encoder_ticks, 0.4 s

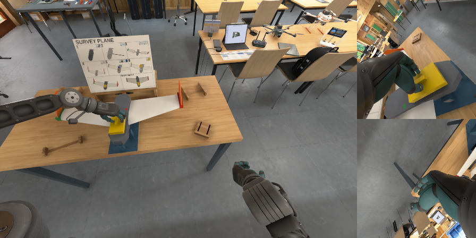R joints 36 36 -51 131 24 -97 -60, 478 -138 193, 75 -45 -48, 0 73 -69, 33, tips 15 23 124, 21 71 126, 4 71 126, -12 71 121. L joints 63 107 -85 110 124 -40 -70, 391 513 150, 12 9 -99, -66 75 -1, 32, tips 15 -21 124, 23 -68 126, 6 -68 125, -10 -42 61. Torso joints 428. Base. Head 31 55. Camera 222 38 721, 49 30 -82, 52 -85 0
2460,2458,1469,3540,2316,950,1367,33,15,23,124,21,71,126,4,71,126,-12,71,121,2764,3269,1086,3296,3460,1595,1257,32,15,-21,124,23,-68,126,6,-68,125,-10,-42,61,428,0,0,2048,2406,2674

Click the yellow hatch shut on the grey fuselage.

2460,2458,1468,3540,2316,950,1367,34,15,23,124,21,71,126,4,71,126,-12,71,121,2766,3275,1097,3300,3458,1584,1265,29,15,-25,124,23,-69,126,6,-69,125,-10,-40,66,428,0,0,2048,2405,2674
